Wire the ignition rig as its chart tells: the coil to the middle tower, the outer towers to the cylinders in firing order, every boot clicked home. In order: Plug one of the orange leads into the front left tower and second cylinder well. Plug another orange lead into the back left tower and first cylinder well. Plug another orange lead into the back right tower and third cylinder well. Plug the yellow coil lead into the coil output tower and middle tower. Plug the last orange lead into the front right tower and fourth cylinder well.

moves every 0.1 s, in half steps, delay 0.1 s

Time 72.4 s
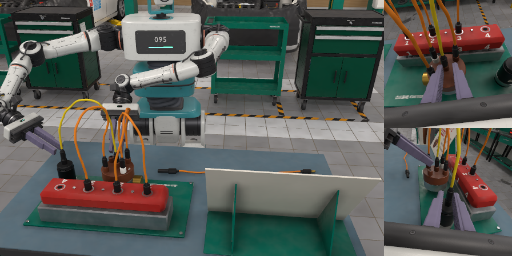C527 R385652504584538462459501409021e336595598 L433654503496561421400500505021e508595556

R517496542511498522500 L483516527521528496500
R528500538512498523500 L503518515522530495500
R535502536511498524500 L520518511522530495500
R541502535510498523500 L543514504521528493500
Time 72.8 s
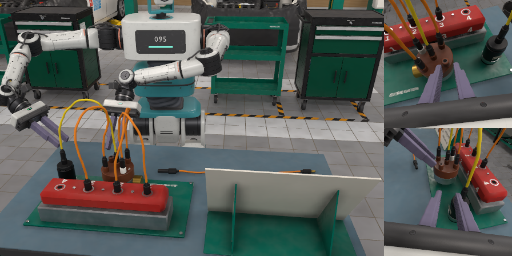C527 R387651514577554466459501409030e332588607 L429657510483572433403501525026e514593555

R543502532510498523500 L562512499521528493500
R547504530510498523500 L579512497519528492500e598480502
R550504530511498522500 L590510493519528492500e596478508
R550504527511498522500 L597508491519528489500
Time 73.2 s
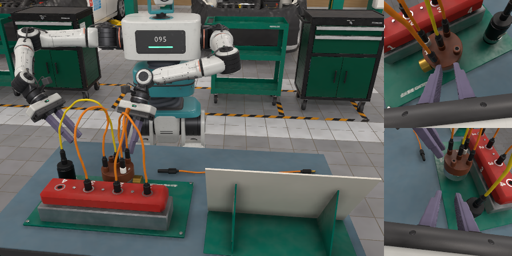C527 R397652521566569471460500408030e331584610 L442660510475582449411500545026e532591554

R548506523511498522500 L600508488516528490500
R546510522509498520500 L601510489516526490500
R545508518509500520500e516482464 L602508487514526488500
R543510517509500520500e522490454 L602506485514528486500
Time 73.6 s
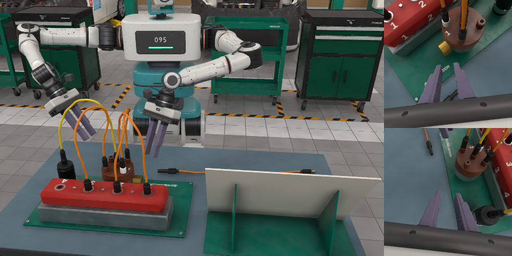C527 R406653526556579477461500408030e333579604 L461662508472589463420500560026e552588558

R544512515509498520500 L602508482514528486500
R545514511508498522500 L600510481513528484500
R545514508508498522500 L599512482513528484500
R539512509509498520500 L589510482511526486500
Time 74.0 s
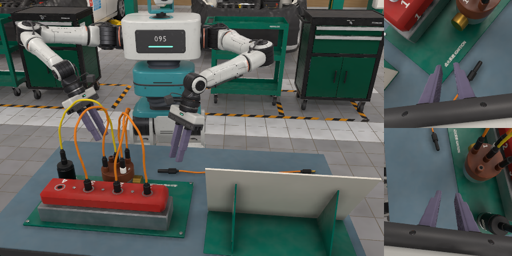C527 R417656529541590483462500408030e339575593 L486664504476595480436500577026e561588563

R532512505507500516500 L575510486508522486500
R519508502504500508500 L545506492505514491500
hold
R500500500500500500500
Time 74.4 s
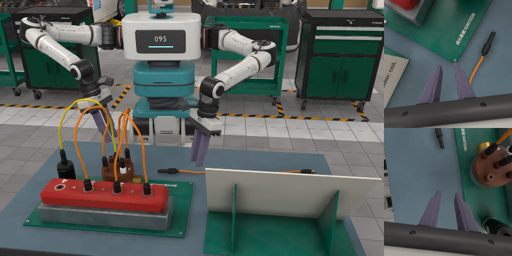C527 R424658530530595488462500407030e348570583 L502665501481598490449499586026e563588564

hold
B500500501
B500500509
B499500524
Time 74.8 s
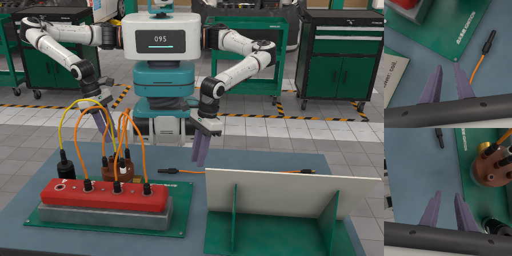C527 R424658530530595488462501407030e348570582 L502665501482598490449500586026e563588564

L503500500 B498500541
B498500554
R503500500 L504500501 B498500561
R503500500 B498500562
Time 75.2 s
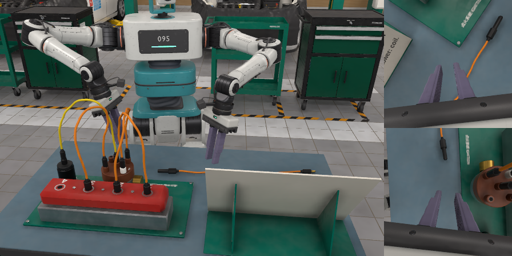C527 R437658527531595492473501404030e356570570 L518665507483598488440500580026e572588576

B498500556
B498500543
R497500500 B499500527
R496500499 L496500499
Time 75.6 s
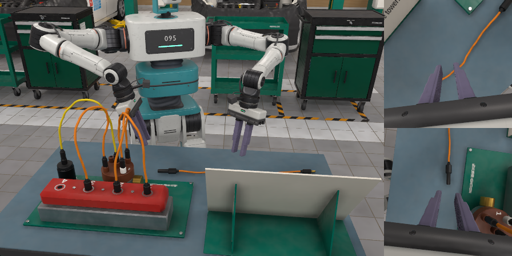C527 R458658525532595497489501401030e370570554 L541665518485598485427500569026e582588596

R496500499
hold
hold
hold
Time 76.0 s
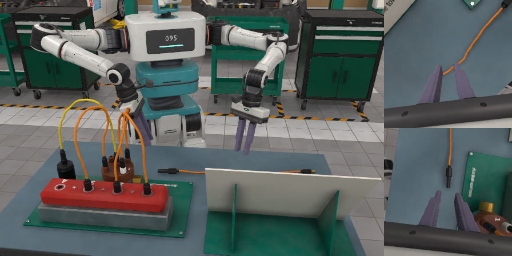C527 R459658525532595498491501400030e371570553 L542665519486598485426500568026e583588597

R513506503501500508500 L534504502504510495500
R527514509502498517500 L569508504510520490500
R537520509502498522500 L592514507513526487500
R538522507501498524500 L597516507513530484500
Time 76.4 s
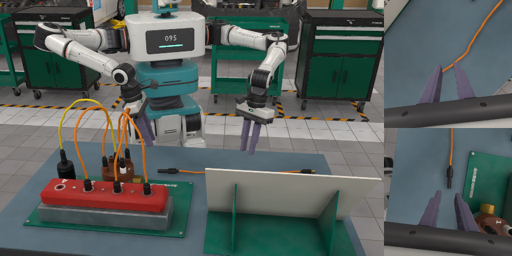C527 R462659526526596498492501400030e377569549 L549666520488599489431500573026e582589597

R536524503501498527500 L600514506511532483500
R536524500501498527500 L602512505512532482500
R537526499501498524500 L603514506511532480500
R535526495501496524500 L597516507508532481500
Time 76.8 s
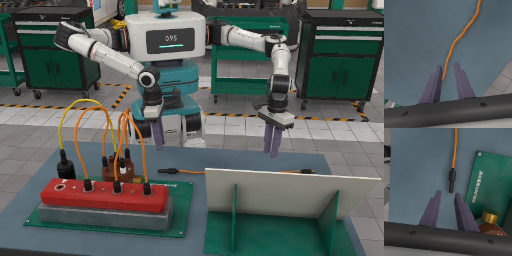C527 R470665527507600500493501400030e398567543 L571669521499600500450499587026e580590595

R531528494501496524500 L595516507506532479500
R529530493501498524500 L589518505506532479500
R523532490498498524500 L577520503505532478500
R519530492498496524500 L564522503505530478500
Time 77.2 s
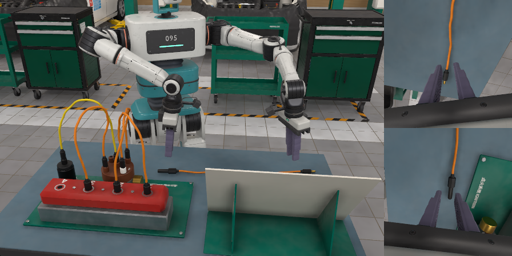C527 R477671525488599502495501400030e419572541 L592673523513599504472500596026e578592593

R513528493500496523500 L549522503502528481500
R509528495501498518500 L534522502501526483500
R505524497500498516500 L520520501500522484500
R501520498499498514500 L508518499500516487500
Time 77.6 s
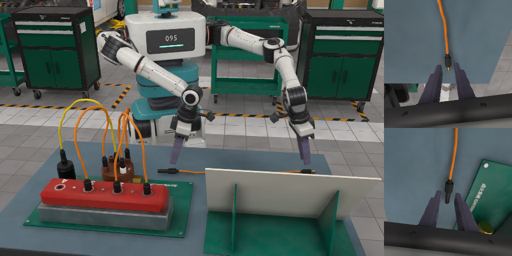C527 R480677524471596502497501400030e435579543 L603678523528596502494500600026e579593594

L504512501501510493500
hold
R500500500
hold
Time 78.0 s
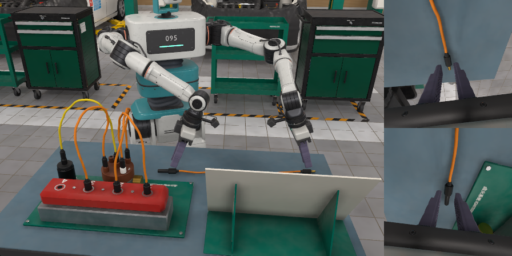C527 R480680524465594502498501400030e441583545 L605680523534594500502500600026e580594595

R500504500 L500502500500498500500
R497518497498496499500 L502514501500494500500
R493536499498494499500 L503530503498492499500
R494542501 L503538500498494499500
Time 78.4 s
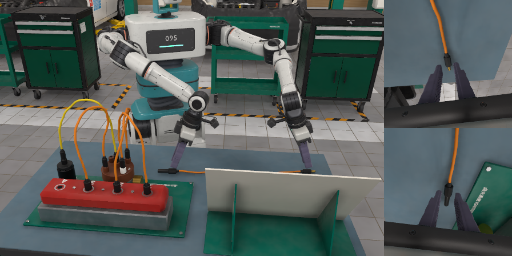C527 R480681524466594500499500400030e440583545 L605682524534594500500500600026e579595595

R498538499e501532498 L501538498
R500528500e500530500 L500528500
R500516500 L500518500
R500506500 L500506500
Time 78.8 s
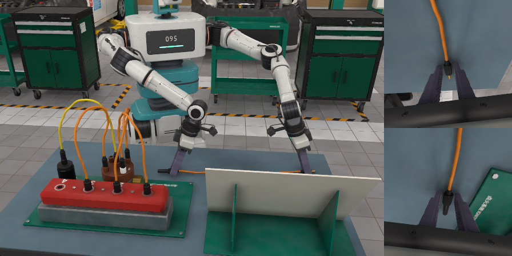C527 R479690524466594500500500400030e440590545 L605689524534594501498500600026e577600593

hold
hold
R500506500500500500470 L500504500502500501474
hold
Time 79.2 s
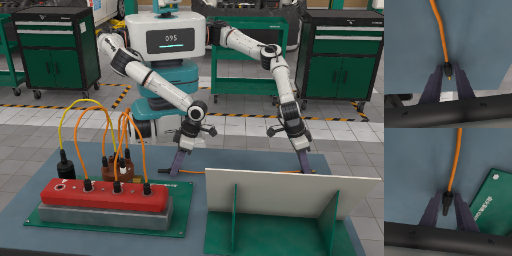C527 R479690524466594500500500400030e440590545 L605690524535594500498500600026e577600593

hold
hold
hold
hold
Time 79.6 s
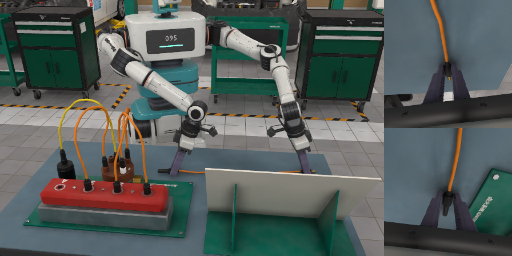C527 R480690524466594500500500400019e440590545 L605690524534594501498500600015e576600593

hold
hold
R497478503500500497500 L496482505499498504500
R497450507501500493500 L488460511499498507500
R494422511500500487500 L478444518500496513500
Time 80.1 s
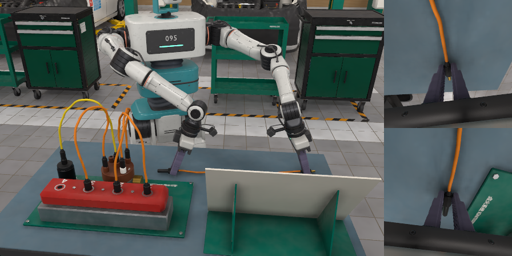C527 R479689524467594500500500400019e439588544 L605689524533594501497500600015e578599594

R489412517502500481500 L466444526499494520500
R486406517502500476500 L455448533499492527500
R482402516501500470500 L446452539499492530500
R479400514501500467500 L439454541498492534500e538474549
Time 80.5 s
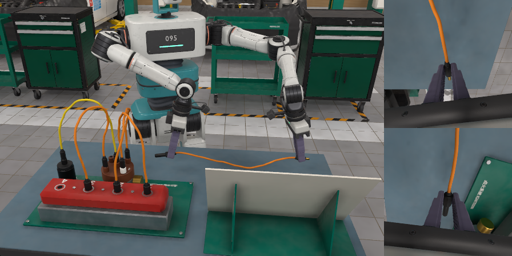C527 R477670527480598499501499400019e423573541 L598677529520598501493501600015e586592602

R476402511502500466500 L431456542497490536500
R474404507503502464500 L426458538497488536500
R470406502503502464500 L423462535497490536500
R467406494502500466500 L418460532496490537500
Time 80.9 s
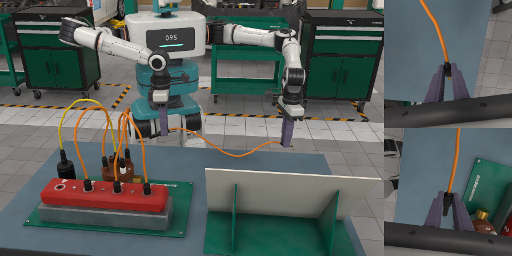C527 R472649529506600499500499400019e396563544 L583667538496600498486501599015e594587613

R464408487500500464500 L413460528494490536500
R460412476502502463500e397512551 L407460523494488536500
R457416468502502463500 L402458516492488535500
R453420460500504464500 L399458511492490535500e512500530
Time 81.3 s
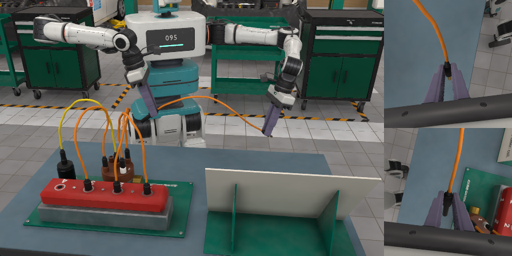C527 R464629526533594499499499400019e372564554 L565659544470595492478501597015e599588623

R449424451499504466500 L395458506491490534500
R449430446501504467500 L393460502491488531500
R447438442499504469500 L394462497492488529500
R445448438498506470500 L395464490491490527500
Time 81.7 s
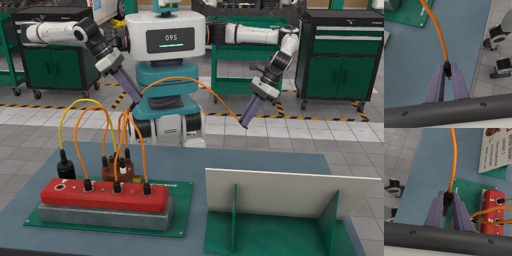C527 R453612516557582498496500400019e357570564 L542649546449585483469501595015e601588628

R443456436499506473500 L394466489490490525500
R443464436497506475500 L393468483491490524500e493502479
R442472435497508475500 L395470480492492522500e489498468
R441484437498508478500 L396474476492492519500
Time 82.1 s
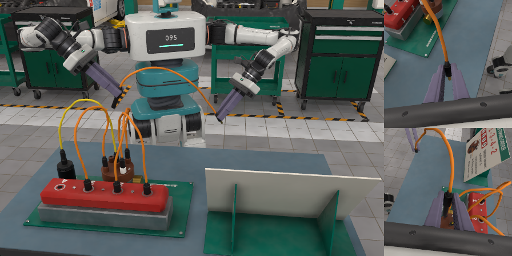C527 R442602504571570495493500400019e352575567 L522643544438574474462501593015e600590626

R439492435498508480500 L396476473491490518500
R439502435498510483500 L397480471490490515500
R439514438497510485500e504508495 L398484467492492514500
R440522441497512485500 L398486464493492512500
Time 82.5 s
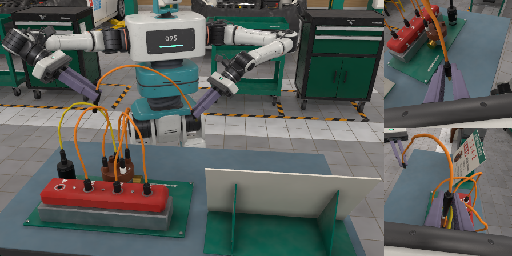C527 R427599489582556489486500401019e352579567 L496637538430562465455500589015e596590615

R438530443497512487500 L400490461493490512500
R440540444498512490500 L403494458493490512500
R442546448498514490500 L404496454492490509500
R444554452498516490500 L405502452494490508500
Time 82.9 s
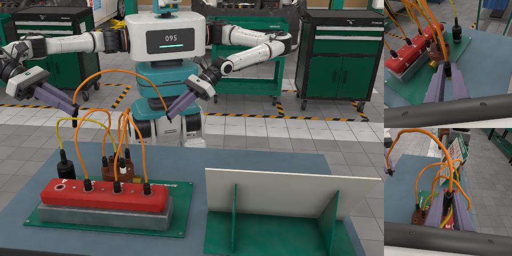C527 R414606476586547481479500402019e355582564 L474634530427553458450500586015e585589600

R447558455498516493500 L405502449492490509500e425544440
R453564460498516493500 L409508444492488509500e425560450
R461568466498516493500 L413512443491488511500
R469572475497518495500 L415520439491486511500
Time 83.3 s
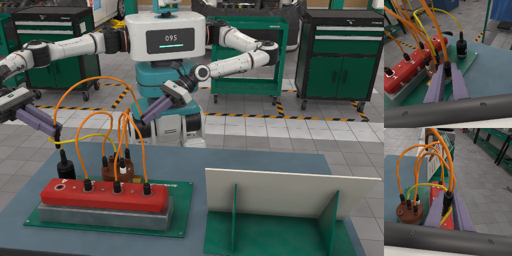C527 R402618467586541471468500405019e358588560 L452635520426546451444500583015e569596587

R478574485497520495500 L421526439490484510500
R489572494497520495500 L431532445490486510500
R498568499497516495500 L445538451491486508500e422572501
R507562501498510496500 L461542459492488507500
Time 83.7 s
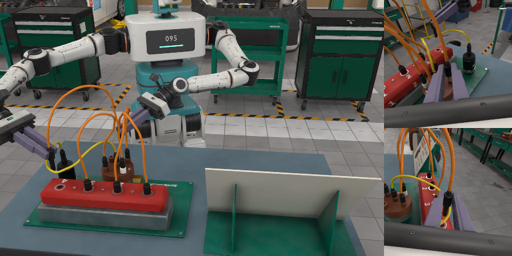C527 R398634463583536458455500411019e355595564 L434640508428537442437499578015e550614582

R510554500500508497500 L475542470495492503500
R510530500 L490530484
hold
R502500501
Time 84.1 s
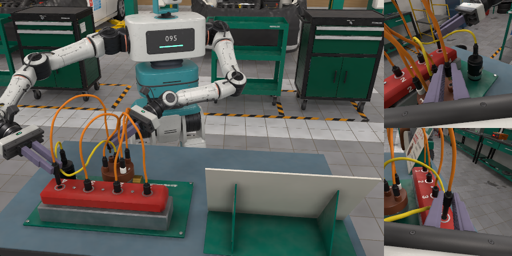C527 R399645463581534452449500414019e353600566 L428647502430533437433500574015e540624583

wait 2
L501500498
hold
L500500497
hold
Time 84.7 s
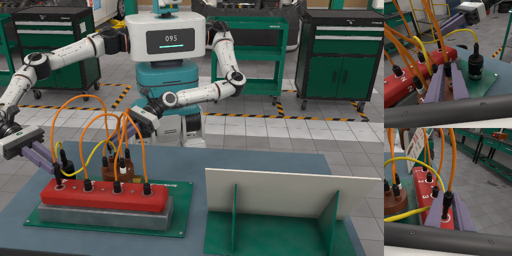C527 R399645463581534452449500414019e353600566 L428648502430533436433500574015e540624583

L500500500
hold
hold
R483490486
R463482473
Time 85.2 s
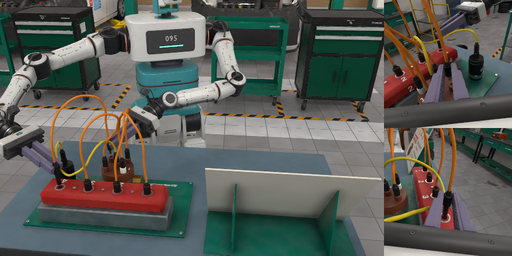C527 R399645463581534453450500414019e353600566 L428648501430533436433500574015e539624583

R458480469
R464482471
R479488481
hold
